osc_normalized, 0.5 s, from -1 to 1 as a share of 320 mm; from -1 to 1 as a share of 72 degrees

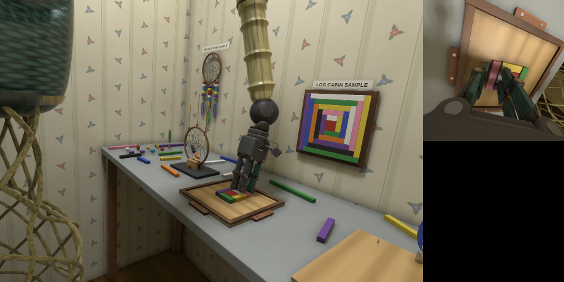R 527 -359 37, -24 8 -97, -92 30 25, 29. Camera -91 -620 289, 83 52 -18, 54 -84 8

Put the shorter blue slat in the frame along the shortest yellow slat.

[-0.012, 0.276, 0.085, -0.009, -0.043, 0.006, 0.49]
